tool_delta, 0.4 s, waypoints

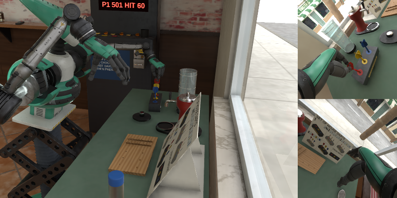R -124 263 857, 0 100 0, 99 0 -16, 96, tips 15 -12 123, 21 106 124, 4 106 125, -13 107 122, -28 104 102. L 66 514 1677, 6 99 -8, -72 10 68, 0, tips 15 -38 124, 17 -53 125, 7 -45 63, -10 -43 56, -22 -41 51. Base. Camera 669, 1 36 93, 100 -2 0

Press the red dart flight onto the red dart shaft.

R500500500t500500500 L501500507501500503500t504474488i505526487m500500500r500500500l500500500 B500500500
